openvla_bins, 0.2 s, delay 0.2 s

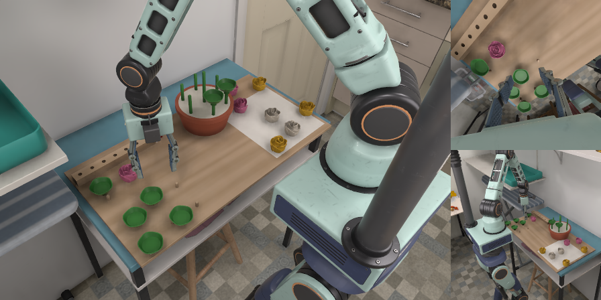R -166 39 911, -2 69 72, 95 -20 22, 68. Base. Camera 1586, 3 -70 -72

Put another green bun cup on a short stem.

127 136 132 128 126 126 126 128 128 128
